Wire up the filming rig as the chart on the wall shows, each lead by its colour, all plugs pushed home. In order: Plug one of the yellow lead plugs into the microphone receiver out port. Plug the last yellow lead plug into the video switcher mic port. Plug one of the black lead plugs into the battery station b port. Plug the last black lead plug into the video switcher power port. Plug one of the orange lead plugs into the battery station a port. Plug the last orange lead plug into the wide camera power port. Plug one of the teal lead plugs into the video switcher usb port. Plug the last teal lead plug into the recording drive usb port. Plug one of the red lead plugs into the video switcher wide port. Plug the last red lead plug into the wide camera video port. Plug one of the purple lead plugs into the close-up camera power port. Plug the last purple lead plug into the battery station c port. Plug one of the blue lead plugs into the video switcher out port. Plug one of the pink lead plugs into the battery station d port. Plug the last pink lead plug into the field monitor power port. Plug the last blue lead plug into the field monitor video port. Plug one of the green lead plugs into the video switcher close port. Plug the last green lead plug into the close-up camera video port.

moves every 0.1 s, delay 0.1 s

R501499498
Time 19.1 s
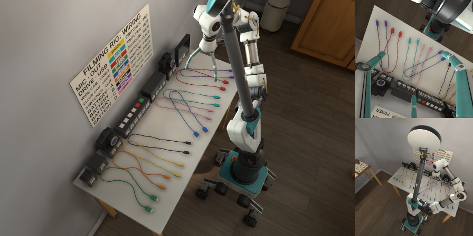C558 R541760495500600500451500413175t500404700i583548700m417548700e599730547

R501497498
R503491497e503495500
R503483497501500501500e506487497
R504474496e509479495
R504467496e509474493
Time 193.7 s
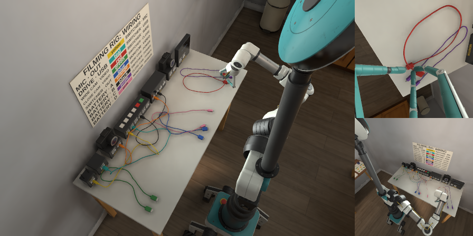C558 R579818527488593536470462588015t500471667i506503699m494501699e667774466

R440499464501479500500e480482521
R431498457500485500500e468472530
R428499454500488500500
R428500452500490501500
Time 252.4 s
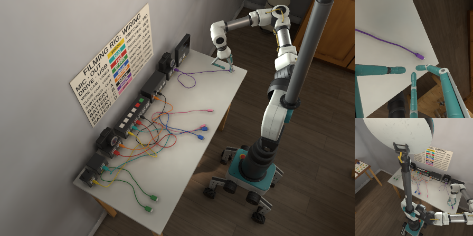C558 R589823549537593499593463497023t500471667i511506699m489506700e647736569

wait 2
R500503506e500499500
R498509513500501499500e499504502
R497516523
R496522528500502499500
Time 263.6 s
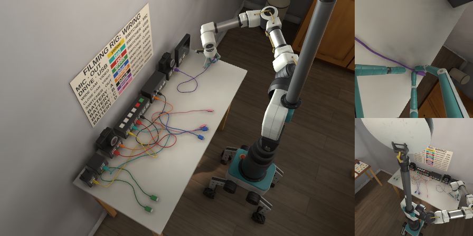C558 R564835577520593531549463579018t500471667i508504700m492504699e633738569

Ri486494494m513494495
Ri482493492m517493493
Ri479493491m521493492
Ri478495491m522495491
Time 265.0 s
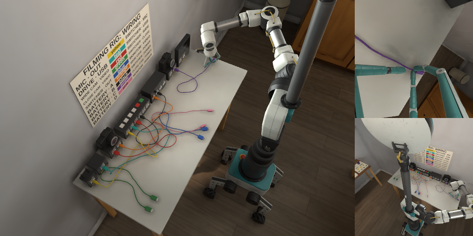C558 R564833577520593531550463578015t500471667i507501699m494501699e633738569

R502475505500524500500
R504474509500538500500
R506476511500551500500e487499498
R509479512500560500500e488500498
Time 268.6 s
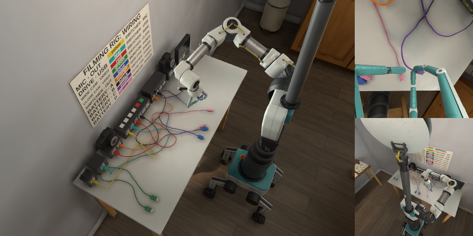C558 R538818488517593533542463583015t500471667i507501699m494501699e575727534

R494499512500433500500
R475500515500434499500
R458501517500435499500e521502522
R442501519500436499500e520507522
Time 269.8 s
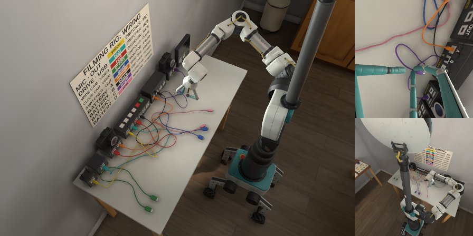C558 R511819497473593525431463563015t500471667i506501699m494501699e585728545

R465504512500479501500
R457508516499477500500
R462511515500482500500
R474510511
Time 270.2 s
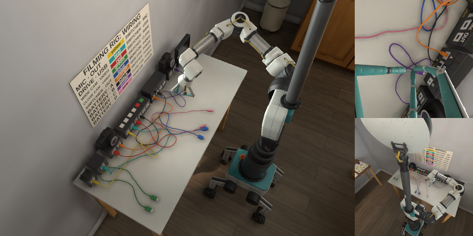C558 R500821501469593519420463547015t500471667i506501699m494501699e586732546

R484508506500495501500
R492504503
hold
hold
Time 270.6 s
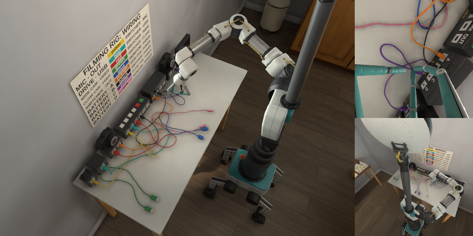C558 R496824503467593517418463544015t500471667i506501699m494501699e585735547

R500499499
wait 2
R497500502501499502500
R495501504503499504500
R493502506503498505500
R492503507504498506500
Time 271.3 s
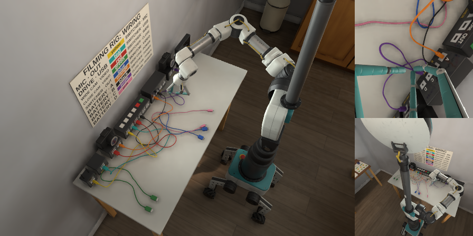C558 R495824504466592518418461543015t500471667i506501699m494501699e585735547

R491502507504498506500
R491503507504499506500
R492502506
R494501504
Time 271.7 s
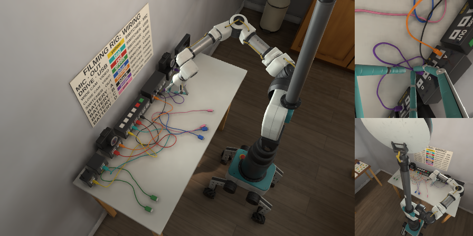C558 R491825507459589521421454540015t500471667i506501699m494501699e586735547

R496500502
R497500501
R497500501
hold
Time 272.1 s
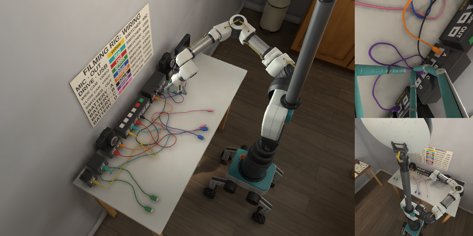C558 R489826508458588522421453539015t500471667i506501699m494501699e585736547

R498499501
R498499501
R497498501
R497498501
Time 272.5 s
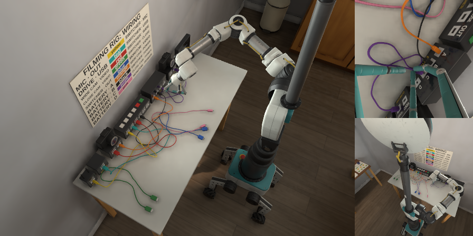C558 R489826509458588522421453539015t500471667i506501699m494500699e585736547

R497498500
hold
hold
hold
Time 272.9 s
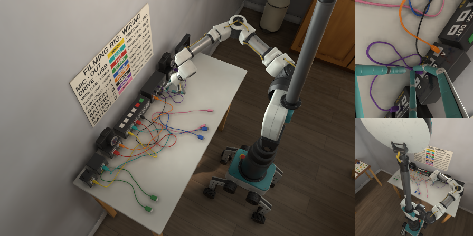C558 R488826509458588522421453539015t500471667i507500698m494499699e585736547

R497499501
R495499502
R494499503
R493499503
R492499504
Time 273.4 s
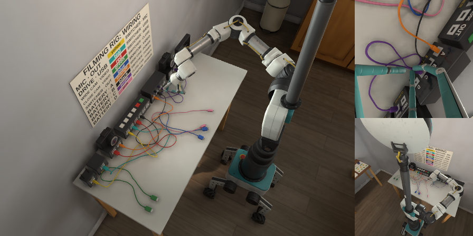C558 R487826509458588522421453539016t500471667i507497698m494496698e584737547

R491499504
R491498505
R490498505
R490497505
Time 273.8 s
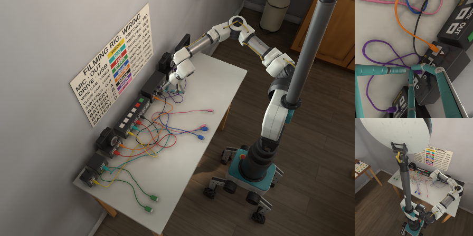C558 R486826510458588521421453539019t500471667i507494697m494493697e584737546

R489497505
R490498505i494515502m503517502
R494499503i495516503m501518503
R499500501i497517504m499519503
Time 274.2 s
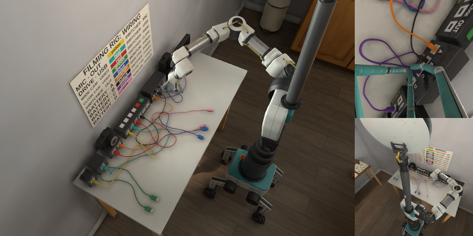C558 R484825511459589521421454539021t500471667i507491696m494491696e583737546

R503501499i498518504m498519504e503498502
R506502497i499518504m499519504e504497503
R507502497i499518503m501518504
R506502497
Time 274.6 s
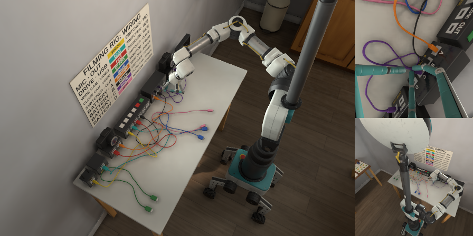C558 R486826509458588521421453539016t500471667i506500699m491500699e584736546

R504501498
hold
R500500500i492492495m509492495
Ri490487493m513487493
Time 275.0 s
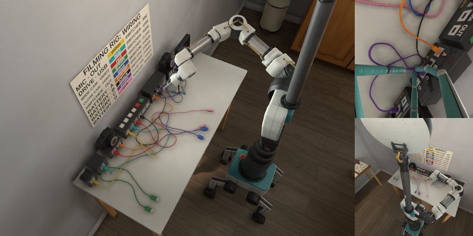C558 R488826509458588522421453539020t500471667i507507700m492507700e585736547

Ri488485492m516485491
Ri483487491m518488491
Ri481491492m519491491
Ri479497493m520496492
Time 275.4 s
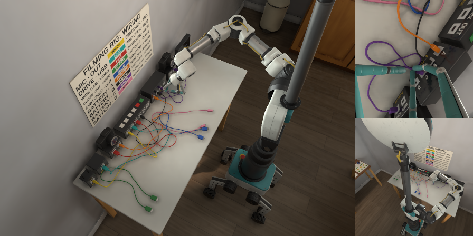C558 R487826510457588522422452539015t500471667i507497698m495498698e585736547

Ri497500496m500502498
Ri504504497m492506499
Ri509504498m489506500
Ri511505501m488506502
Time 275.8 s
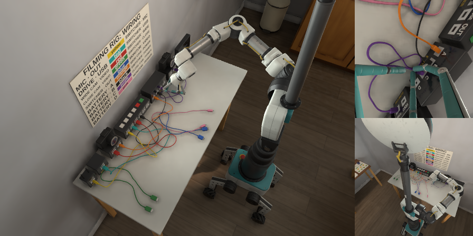C558 R488827509458588522421452539022t500471667i511501695m488504697e585736547

Ri503504503m498503502
Ri498503503m503501502
Ri496501503m505500501
Ri497501501
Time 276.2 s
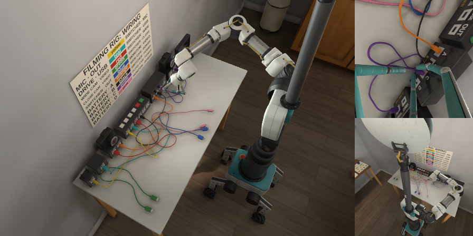C558 R488827509458588522421453539026t500471667i513506699m487507700e585736547

Rm502500500
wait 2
R501497498
R502495498
R504489497
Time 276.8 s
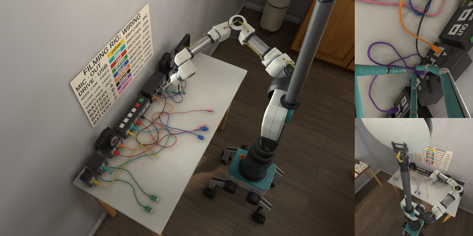C558 R488826509458588522421453539024t500471667i512507699m488507699e585736547

R508484495
R513478489500504500500
R518476482499509500500
R523477471499518499500
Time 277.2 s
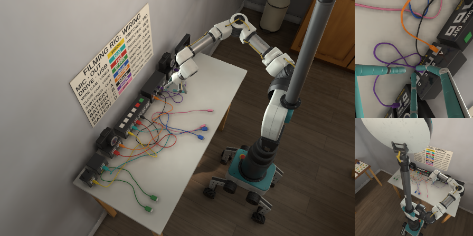C558 R490822508458588522422453541024t500471667i512507699m488507700e586734547

R528481462499527499500
R531488452499536498500
R533494446499544498500e459488451
R534499443499548498500
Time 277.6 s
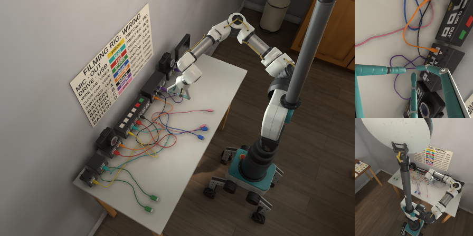C558 R500816496467589532437454563024t500471667i512507699m488507700e580728540

R535500443499550499500
R535501443498551499500
R535501444498551499500
R534502446498551499500
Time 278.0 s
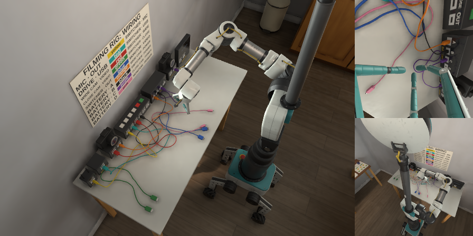C558 R512817479489590542479457588024t500471667i512507699m488507699e567727523

R534502447498551500500
R535502448498551500500e484506467
R536503448498551501500e489500472
R536505450498551501500
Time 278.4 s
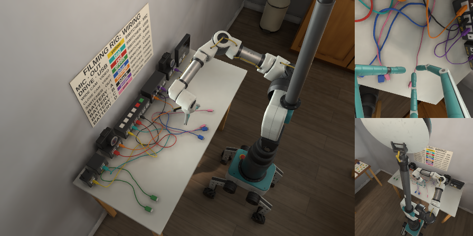C558 R526818460516591538535459584024t500471667i512507699m488507699e559731508

R536508451498550502500
R533510456498546501500
R530511461498541501500
R524509469499532501500
